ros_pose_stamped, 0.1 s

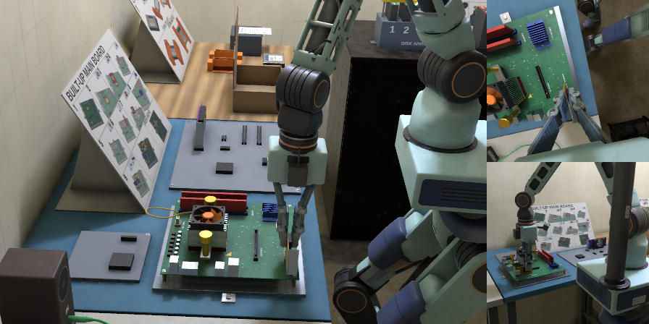R 328 275 75, 1 1 -100, -100 -6 -1, 6. Base. Camera 344 1208 727, 7 -88 -48, -100 -9 3
pose: {position: {x: 0.3276, y: 0.2750, z: 0.0748}, orientation: {x: -0.730, y: 0.684, z: -0.001, w: 0.006}}
gripper: {position: 0.0062}
base: {forward: 0.0000, left: 0.0000, turn_left: 0.000}

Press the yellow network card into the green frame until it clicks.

pose: {position: {x: 0.3276, y: 0.2750, z: 0.0578}, orientation: {x: -0.729, y: 0.684, z: 0.002, w: 0.005}}
gripper: {position: 0.0000}
base: {forward: 0.0001, left: 0.0000, turn_left: 0.000}
